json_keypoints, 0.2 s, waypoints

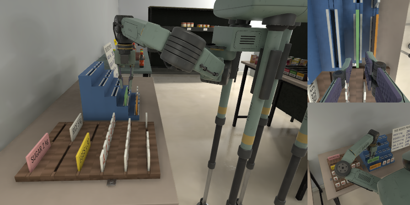R 608 -39 142, 0 0 -100, -100 0 0, 24. Base. Camera 540 790 400, -6 -92 -38, -100 6 3
{"arm": {"points": [607.7, -39.4, 261.9, 630.1, -39.4, 142.0, 586.1, -39.5, 141.8]}, "base": [0.0, 0.0, 0.000]}

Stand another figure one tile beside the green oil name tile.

{"arm": {"points": [604.2, 19.0, 257.9, 626.2, 19.2, 137.9, 582.2, 19.1, 137.9]}}
